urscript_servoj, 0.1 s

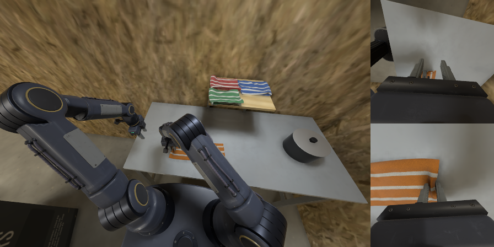R joints -54 82 -20 74 6 43 39, 418 150 13, 1 -7 -100, -7 100 -7, 18. L joints 30 26 13 108 -26 41 -86, 426 326 150, 6 -12 -99, 99 9 5, 44. Torso joints 584. Base. Head 8 52. Camera 47 14 790, 61 8 -79, 14 -99 0
servoj([-0.9413, 1.4258, -0.3562, 1.2934, 0.0983, 0.7524, 0.6799]) # right
rq_move(213) # right
servoj([0.5242, 0.4623, 0.2192, 1.8871, -0.4537, 0.7123, -1.4978]) # left
rq_move(154) # left
set_torso([0.584])
set_base([0.000, 0.000, 0.0000])
set_head([0.1405, 0.9072])

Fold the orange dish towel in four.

servoj([-0.9434, 1.4292, -0.3655, 1.3027, 0.0922, 0.7528, 0.6823]) # right
rq_move(234) # right
set_base([0.000, 0.000, -0.0003])
set_head([0.1379, 0.9065])
